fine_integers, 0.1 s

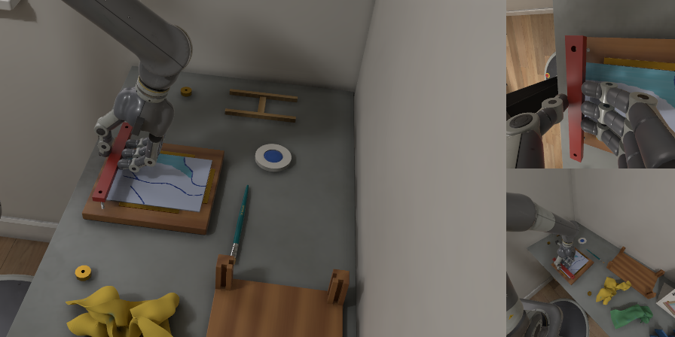R 422 -21 66, -27 17 -95, 80 -51 -32, 18, tips 0 -45 180, 30 -4 167, 0 -4 166, -30 -4 168. Base. Camera 212 -916 905, 35 63 -69, 90 -44 6
42175,-2106,6615,-24955,-13689,2228,1836,0,-4543,18030,3034,-368,16680,0,-377,16640,-3034,-359,16775,0,0,0

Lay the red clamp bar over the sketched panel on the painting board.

42169,-2203,6311,-24887,-13624,2449,355,0,-3927,17991,3034,-583,16547,0,-593,16513,-3034,-490,16710,7,0,4
